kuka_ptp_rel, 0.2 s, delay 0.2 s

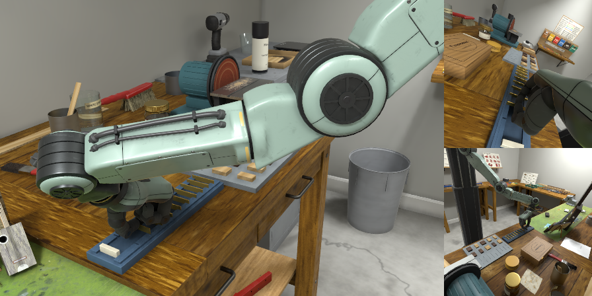R joints -36 41 40 -40 -102 134, 638 213 24, 20 -13 -97, -9 -99 11, 0, tips 22 47 128, 26 63 131, 8 54 76, -13 52 68. Torso joints 770. Base. Camera 151 649 463, 52 -75 -41, -83 -56 -2

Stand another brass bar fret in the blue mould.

PTP_REL {A1 -0.16, A2 -0.38, A3 0.72, A4 0.00, A5 -0.36, A6 -0.10}
SET_index({index_x -0.3, index_y 0.9, index_z 0.9})
